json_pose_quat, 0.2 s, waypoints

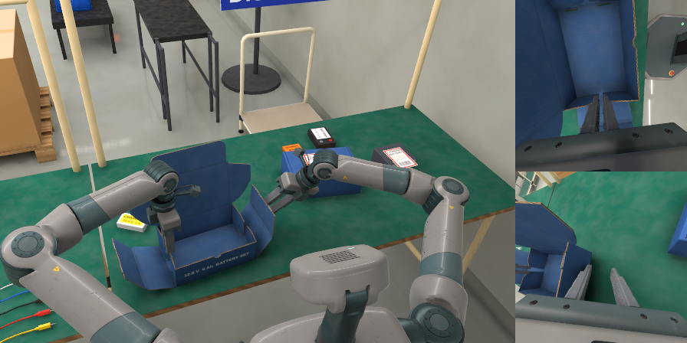R 656 -62 79, 27 53 -80, 18 -85 -50, 46. L 560 256 84, 1 0 -100, -98 -20 -1, 8. Base. Camera -318 268 1077, 74 -22 -64, -25 -97 4
{"right": {"position": [0.656, -0.062, 0.079], "rotation": [0.271, -0.949, -0.048, -0.155], "gripper": 0.046}, "left": {"position": [0.560, 0.256, 0.084], "rotation": [0.002, -0.774, 0.633, -0.003], "gripper": 0.008}, "base": [0.000, 0.000, 0.000]}

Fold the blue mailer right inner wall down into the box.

{"right": {"position": [0.663, -0.031, 0.088], "rotation": [0.320, -0.933, -0.032, -0.162], "gripper": 0.053}, "left": {"position": [0.561, 0.259, 0.067], "rotation": [0.000, -0.774, 0.633, 0.000], "gripper": 0.012}}
